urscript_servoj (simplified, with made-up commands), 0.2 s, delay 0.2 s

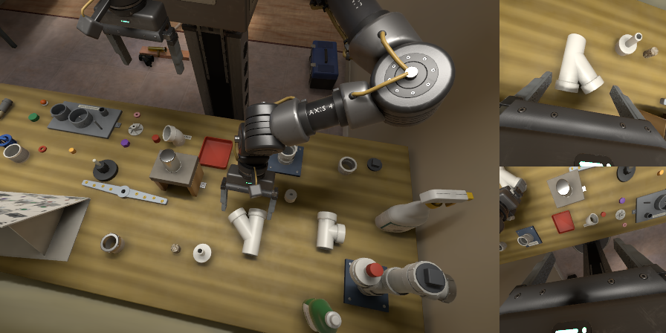R joints 121 -4 -90 124 -70 25 -138, 317 20 337, 0 0 -100, 0 -100 0, 110. L joints 83 41 -118 119 -53 -49 -18, 502 264 68, 50 1 -87, 4 -100 1, 110. Torso joints 754. Base. Camera 696 324 723, -44 -11 -89, -23 97 -1
right: servoj([2.1179, -0.0620, -1.5665, 2.1559, -1.2223, 0.4301, -2.4155])
right: rq_move(0)
left: servoj([1.4540, 0.7071, -2.0595, 2.0796, -0.9221, -0.8468, -0.3210])
left: rq_move(1)
set_torso([0.754])
set_base([0.000, 0.000, 0.0000])

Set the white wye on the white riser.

left: servoj([1.3823, 0.6895, -2.0549, 1.9517, -0.8010, -0.8307, -0.4673])
